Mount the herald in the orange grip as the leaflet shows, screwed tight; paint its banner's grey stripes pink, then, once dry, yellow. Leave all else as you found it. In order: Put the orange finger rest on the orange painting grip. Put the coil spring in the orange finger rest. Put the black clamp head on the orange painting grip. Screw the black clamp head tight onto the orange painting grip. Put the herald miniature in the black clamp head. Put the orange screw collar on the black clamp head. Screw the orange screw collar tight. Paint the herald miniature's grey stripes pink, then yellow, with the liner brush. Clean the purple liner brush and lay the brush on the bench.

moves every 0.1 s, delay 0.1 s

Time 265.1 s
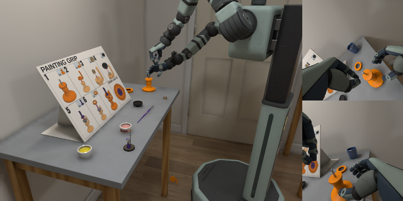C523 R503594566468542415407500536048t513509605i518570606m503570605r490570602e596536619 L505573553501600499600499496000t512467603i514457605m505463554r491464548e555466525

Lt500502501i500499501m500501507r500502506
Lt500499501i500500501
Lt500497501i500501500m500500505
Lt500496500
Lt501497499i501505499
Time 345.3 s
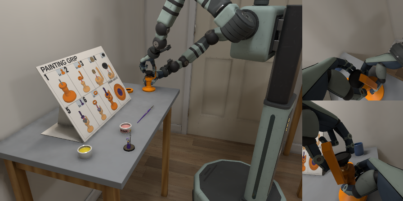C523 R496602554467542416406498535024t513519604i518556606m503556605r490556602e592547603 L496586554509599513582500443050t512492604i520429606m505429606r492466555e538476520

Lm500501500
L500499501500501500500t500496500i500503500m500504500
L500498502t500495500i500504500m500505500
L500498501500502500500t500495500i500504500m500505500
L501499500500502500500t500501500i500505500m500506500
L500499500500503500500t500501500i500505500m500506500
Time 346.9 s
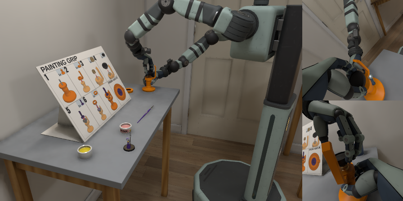C523 R496602555467542416407498536024t513519604i518556606m503556605r490556602e592546603 L496585555514599492449500414040t514489605i520437606m505437605r492466552e519499510

L500499499501525501500
Lr500499498
L501499500500501500500
Rt500514497i499490497m501495498
L501499500t498487498r500499498
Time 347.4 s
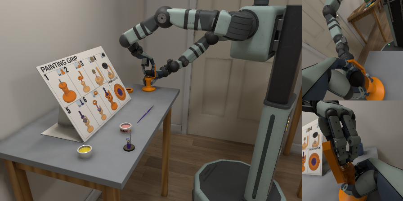C523 R496602555467542416407498536024t513520604i518557606m503556606r490556602e592546603 L496585555510599489424500435040t513489604i520437606m505436605r492466549e516513509

L502500500500500500500
L502500500
hold
hold
L502499500499498500500t499490499i500506499m500507499r500499500
L501499501499497500500t499496500i500502500m500503500
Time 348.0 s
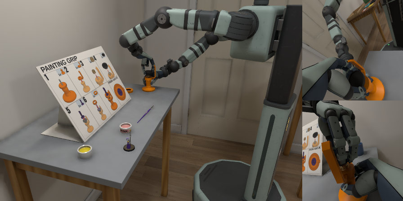C523 R495602555467542416407498536024t514519604i518556606m504556605r490556602e592547603 L496585555510599489424501435040t513488604i520437606m505436605r491465547e516513508

L501499501499496500500t500501500i500499500m500500499r500501500
L500499501500492500500m500500499r500501500
L501499501500478500500t500501500i499500500m500500499
L501499502499463500500t500502500i499500500m499500500
L501498501499452500500t500503500i499498500m500498500
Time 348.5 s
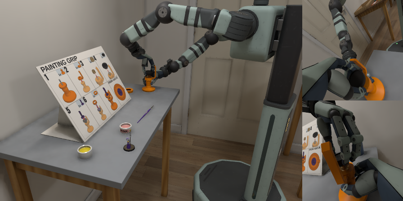C523 R495602555467542416407498536024t513519605i518556605m504556605r490556602e592547603 L496585555513599491440500420043t513490604i520434606m505434605r491465547e517508510

L500498500499445500500t500505500i500494499m500495500r500500502
L500499499499440500500r500501505
L501499498499439500500t500501500i500497500r500501506
L502500498499440500500t500498500
L502500499499442501500r500500504
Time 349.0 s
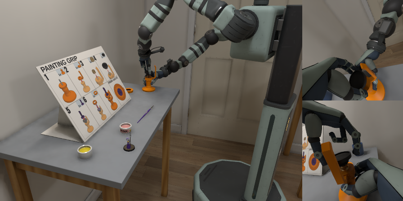C523 R496602555467542416407498535024t513519605i518556605m504556605r490556602e592547603 L495585555516599506537500407053t513494605i520429605m505429605r492466552e527484513

L502500499499449501500
L501499500500469501500
L501499501500488500500
hold
Rt499514497i499491498
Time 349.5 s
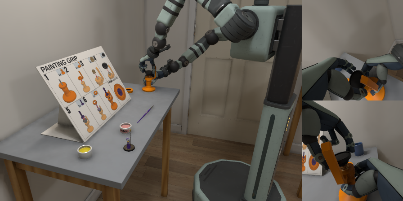C523 R496602555467542416407498535024t513519605i518556605m504556605r490556602e592547603 L495585555509599513583500444051t513492605i520429606m505429605r492466555e539476521

Lt500498500i500501500m501502500
L501500500500501500500t500495500i500504500m501505500
L501500500
L501500500500502500500t499500500i500504500m500505500
L501499500500503500500t500501500i500505500m500505500
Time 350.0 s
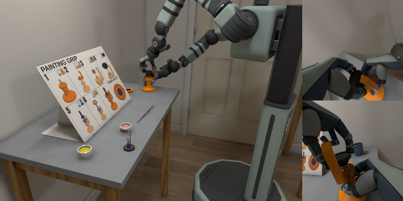C523 R496602555467542416407498535024t513519605i517556606m504556605r490556602e592547603 L495585555509599513582500443045t513490605i520433606m506433605r492466555e539476521

L500499500500503500500t500501500i500505500m500505500
L500499500500508500500i500506500m499500500
L501500501500526500500i500502500m500501500
L501500501501545500500t500494499i500503499m500503499
L500499500501556501500t500488499i500505499m500506499r500500498
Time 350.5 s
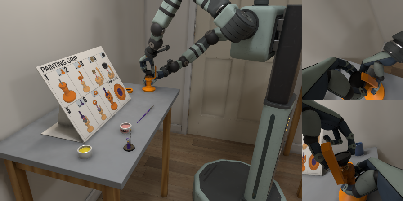C523 R496602555467542416407498535024t513519605i517556606m504556605r490556602e592547603 L496585555513599509564499423043t513492605i520437606m505436605r492466555e535478518

L500499500502560501500t500485498i500506498m500506498
L501499501501561500500r500500497
L501499501501560500500t499485498i499508498m500507498
L501499501501554500500i499508499r500500498
L502499500501547500500t498486498r500500498
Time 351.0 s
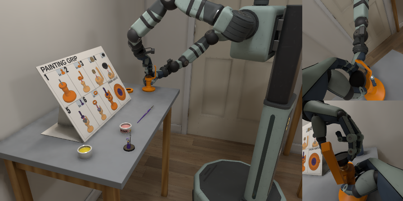C523 R496602555467542416407498536024t513519605i517556606m504556605r490555602e592547603 L496585555515599495466500406040t514490604i520438605m505437605r492466552e521495512

L502499499501542501500r500500498
L500499498500528501500
Lr500500498
L501499499500502500500
hold
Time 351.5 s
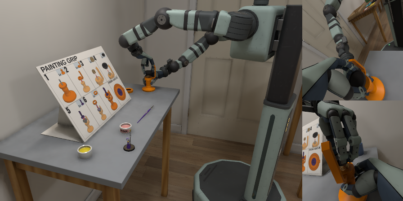C523 R495602554467542416407498536024t513519605i517556606m504556605r490555602e592546603 L496585555511599488425500434040t514489604i521437606m505436605r492466550e516514509

Lm500509498r500499498
L502499500
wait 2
Lr500499499
Lt499491499i499507499m500507498
L501499500t500497500i500502500m500502500r500499500
L500499500500498500500t500501500i500499500m500499500r500501501
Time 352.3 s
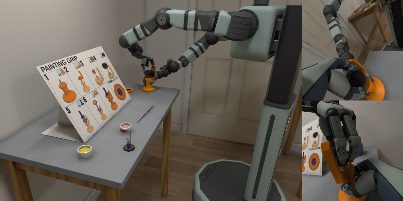C523 R496602554467542416407498536024t513519605i517556606m504556605r490555602e592547603 L496585555511599488425500434040t513489604i521437606m506436605r492464547e516514509

L501499499500497500500e501496499
L502499499499493500500t500501500e503487501
Rt498514497m500496499r499498499 L503499501499478500500t500502500i499500500m500500499
L502499501499462500500t500504500i500498500m500498500
L500498500500451500500t500504500i500494500m500495500r500500502
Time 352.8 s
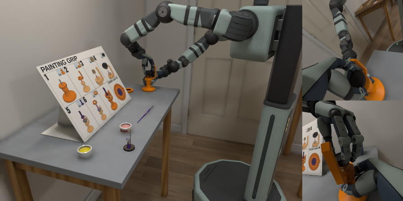C523 R495602554467542416407498536024t513519605i517556606m504556605r490555602e592547603 L496586555513599491441500419044t513491604i521434606m506434605r492465548e517508509

Ri500492498r499499500 L500498499499445501500t499503500r500501505
L500499499499440501500t499500500i499497500
L501500499499439500500r500501505
L502500499499439500500t500498500
L502500499499442500500r500500503
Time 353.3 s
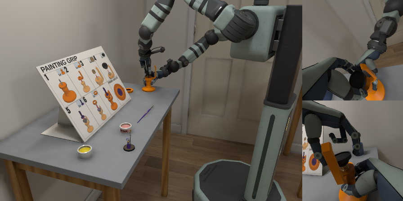C523 R496602554467542416407498535024t513519605i518556606m504556605r490556602e592547603 L495585555515599506538500408051t513493604i520429606m506429605r492466553e527484513

L502499499499450501500
L502499500500471501500
hold
hold
hold
